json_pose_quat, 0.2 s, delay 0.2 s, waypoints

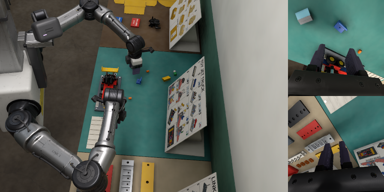R 399 -210 1029, 0 0 -100, 54 84 0, 18. L 550 210 912, 0 0 -100, 16 -99 0, 48. Base. Camera 334 -1005 2194, 14 62 -78, 99 -16 5
{"right": {"position": [0.399, -0.210, 1.029], "rotation": [0.000, -0.280, -0.960, 0.000], "gripper": 0.018}, "left": {"position": [0.550, 0.210, 0.912], "rotation": [0.001, -0.997, -0.081, 0.001], "gripper": 0.048}, "base": [0.000, 0.000, 0.000]}

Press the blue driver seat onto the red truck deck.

{"right": {"position": [0.399, -0.210, 1.028], "rotation": [-0.002, -0.277, -0.961, 0.001]}, "left": {"position": [0.570, 0.208, 0.880], "rotation": [0.002, -0.988, 0.155, -0.002]}}
